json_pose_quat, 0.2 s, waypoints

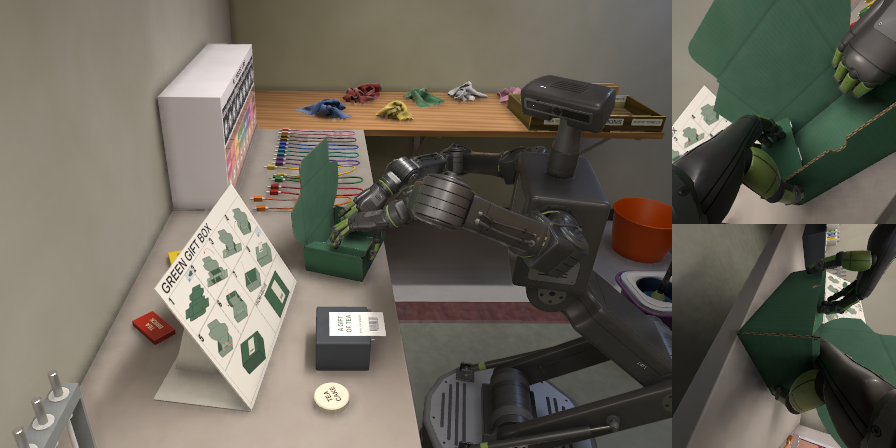R 532 -109 29, 69 -9 -72, 13 99 1, 15, tips 15 35 123, 20 66 124, 5 64 124, -13 62 120, -28 67 109. L 486 86 70, 29 7 -95, -95 14 -28, 79, tips 15 1 124, 21 -91 125, 5 -94 125, -10 -89 120, -27 -89 109. Base. Camera 296 1264 804, 17 -86 -49, -98 -21 2
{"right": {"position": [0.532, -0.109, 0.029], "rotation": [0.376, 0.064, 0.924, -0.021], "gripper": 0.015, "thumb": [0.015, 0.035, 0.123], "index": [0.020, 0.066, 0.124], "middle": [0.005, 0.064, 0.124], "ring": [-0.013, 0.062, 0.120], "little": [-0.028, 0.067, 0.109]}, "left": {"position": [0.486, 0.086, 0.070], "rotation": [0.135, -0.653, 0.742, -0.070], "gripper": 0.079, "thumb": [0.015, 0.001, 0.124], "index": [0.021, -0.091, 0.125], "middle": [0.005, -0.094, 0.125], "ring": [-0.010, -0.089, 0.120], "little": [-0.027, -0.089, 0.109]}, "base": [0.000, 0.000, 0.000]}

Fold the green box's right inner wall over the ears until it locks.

{"right": {"position": [0.534, -0.110, 0.027], "rotation": [0.394, 0.064, 0.916, 0.024], "gripper": 0.000, "thumb": [0.018, 0.062, 0.111], "index": [0.020, 0.056, 0.121], "middle": [0.005, 0.060, 0.122]}, "left": {"position": [0.487, 0.092, 0.059], "rotation": [0.120, -0.663, 0.737, -0.057], "gripper": 0.076, "thumb": [0.015, -0.001, 0.124], "middle": [0.004, -0.092, 0.125], "ring": [-0.012, -0.087, 0.122]}, "base": [0.000, 0.000, -0.001]}
